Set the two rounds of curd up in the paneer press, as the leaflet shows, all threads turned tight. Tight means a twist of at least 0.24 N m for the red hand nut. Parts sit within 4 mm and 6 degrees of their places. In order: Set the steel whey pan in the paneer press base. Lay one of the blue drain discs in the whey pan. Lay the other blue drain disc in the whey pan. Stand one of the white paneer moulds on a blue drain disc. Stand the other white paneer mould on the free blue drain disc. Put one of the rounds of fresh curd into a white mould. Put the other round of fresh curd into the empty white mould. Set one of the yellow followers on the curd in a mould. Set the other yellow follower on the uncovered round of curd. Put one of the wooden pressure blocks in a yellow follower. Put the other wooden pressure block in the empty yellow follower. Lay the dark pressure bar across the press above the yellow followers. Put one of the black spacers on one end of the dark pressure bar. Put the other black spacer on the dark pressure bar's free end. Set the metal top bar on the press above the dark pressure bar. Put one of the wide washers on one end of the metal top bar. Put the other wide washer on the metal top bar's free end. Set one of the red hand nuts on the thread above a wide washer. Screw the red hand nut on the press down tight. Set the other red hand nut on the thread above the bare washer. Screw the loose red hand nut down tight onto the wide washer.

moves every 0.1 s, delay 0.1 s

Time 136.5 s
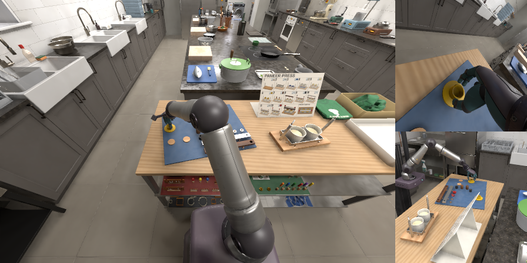C548 R451655401500600501449500586042t515518624i524575625m506575625r490541566l478539559e506558313 E500548

Rt500504500i500496500m500495500
Rt500501500i500496500m500495500
Ri499500500m501500500
Rt501509498i499497499m500497498r500500499
Rt501518496i499494498m500494497r500500497l501500497
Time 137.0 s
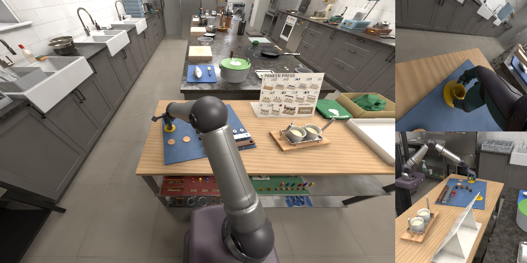C548 R451657401500600501449499586035t515520624i523571625m506570625r490541566l478539559e506558313 E500548

R501499499t502522495i499491498m499491497
R501498499m500491497r500500497
R501492499i499490498m500490497r500500497l501500498
R504485499i499489498l501500498
